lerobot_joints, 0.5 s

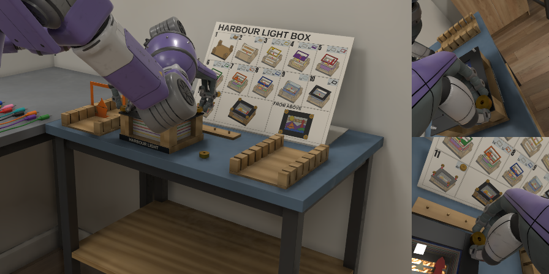R joints 64 11 -40 88 5 -89 51, 595 -74 90, -1 -1 -100, 97 -24 0, 18, tips 15 32 124, 24 65 125, 6 64 124, -10 41 62. L joints 70 37 -52 95 80 -71 -41, 481 76 91, 0 1 -100, -13 99 1, 18, tips 14 -31 124, 23 -64 125, 6 -64 125, -10 -40 63. Torso joints 456. Base. Camera -519 -898 503, 77 55 -34, 59 -81 2
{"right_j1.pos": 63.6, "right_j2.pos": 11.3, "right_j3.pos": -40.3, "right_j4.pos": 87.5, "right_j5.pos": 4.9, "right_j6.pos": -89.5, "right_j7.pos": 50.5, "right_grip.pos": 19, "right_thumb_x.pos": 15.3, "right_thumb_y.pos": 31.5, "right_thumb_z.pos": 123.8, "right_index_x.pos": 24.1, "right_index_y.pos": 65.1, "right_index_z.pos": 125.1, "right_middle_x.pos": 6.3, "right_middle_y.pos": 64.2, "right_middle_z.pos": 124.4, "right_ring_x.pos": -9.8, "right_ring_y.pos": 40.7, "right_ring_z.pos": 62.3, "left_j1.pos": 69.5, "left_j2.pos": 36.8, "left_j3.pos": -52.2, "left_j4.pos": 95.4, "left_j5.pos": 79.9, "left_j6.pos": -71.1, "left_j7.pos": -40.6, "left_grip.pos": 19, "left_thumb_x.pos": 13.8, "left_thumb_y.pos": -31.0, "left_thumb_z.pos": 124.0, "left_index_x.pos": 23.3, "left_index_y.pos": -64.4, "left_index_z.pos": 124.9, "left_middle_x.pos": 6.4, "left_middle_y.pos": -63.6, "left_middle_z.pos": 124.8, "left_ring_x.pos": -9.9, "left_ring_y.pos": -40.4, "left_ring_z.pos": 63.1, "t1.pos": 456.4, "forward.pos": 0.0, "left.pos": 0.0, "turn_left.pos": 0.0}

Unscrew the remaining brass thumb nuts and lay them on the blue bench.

{"right_j1.pos": 70.2, "right_j2.pos": 23.6, "right_j3.pos": -42.4, "right_j4.pos": 79.2, "right_j5.pos": 55.2, "right_j6.pos": -68.0, "right_j7.pos": -15.9, "right_grip.pos": 2, "right_thumb_x.pos": 15.0, "right_thumb_y.pos": 38.5, "right_thumb_z.pos": 122.4, "right_index_x.pos": 23.1, "right_index_y.pos": 60.5, "right_index_z.pos": 124.1, "right_middle_x.pos": 6.2, "right_middle_y.pos": 60.7, "right_middle_z.pos": 123.5, "right_ring_x.pos": -9.8, "right_ring_y.pos": 41.2, "right_ring_z.pos": 58.6, "left_j1.pos": 54.5, "left_j2.pos": 32.5, "left_j3.pos": -45.2, "left_j4.pos": 117.1, "left_j5.pos": 26.8, "left_j6.pos": -80.5, "left_j7.pos": 34.0, "left_grip.pos": 3, "left_thumb_x.pos": 16.1, "left_thumb_y.pos": -37.4, "left_thumb_z.pos": 121.8, "left_index_x.pos": 23.1, "left_index_y.pos": -60.2, "left_index_z.pos": 123.8, "left_middle_x.pos": 6.4, "left_middle_y.pos": -59.5, "left_middle_z.pos": 122.7, "left_ring_x.pos": -9.9, "left_ring_y.pos": -40.4, "left_ring_z.pos": 59.5, "t1.pos": 456.3, "forward.pos": 0.1, "left.pos": 0.0, "turn_left.pos": 0.0}
